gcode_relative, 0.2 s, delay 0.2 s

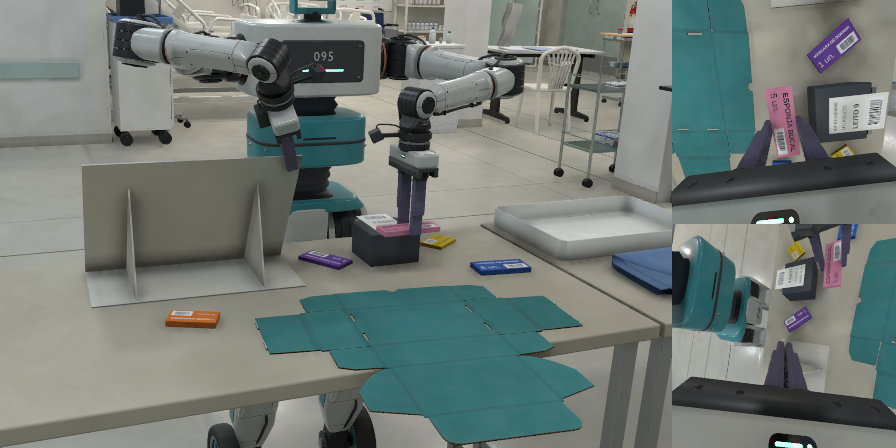R 398 -159 249, -47 32 -82, 87 -3 -50, 3. L 448 88 110, 0 0 -100, -100 -3 0, 43. Base. Camera 1892 -666 607, -89 36 -29, 37 93 3

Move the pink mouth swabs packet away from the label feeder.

T1 G91 G1 X-0.1 Y-12.3 Z0.0 A0.0 B0.0 C0.0 S0.0
T2 G91 G1 X-18.5 Y49.1 Z0.0 A0.2 B-0.1 C-15.5 S37.6
